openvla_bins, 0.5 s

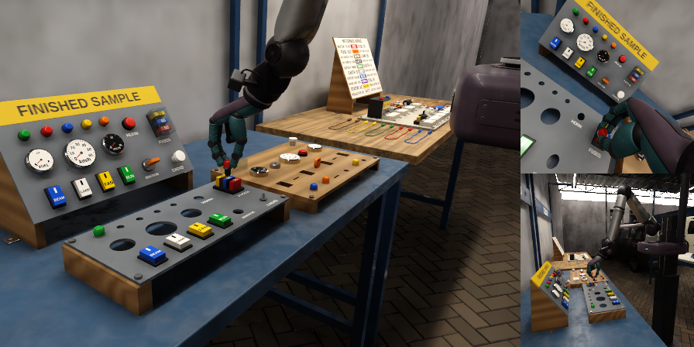R -63 -27 805, -3 94 33, -82 -22 54, 10, tips 16 34 124, 24 59 125, 6 58 126, -10 43 56, -22 42 51. Base. Camera 335, 4 -94 -33

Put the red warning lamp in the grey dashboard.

59 147 68 128 128 128 0 128 128 128 128 128 128 128 128 128 128 128 128 128 128 128 128 128 128
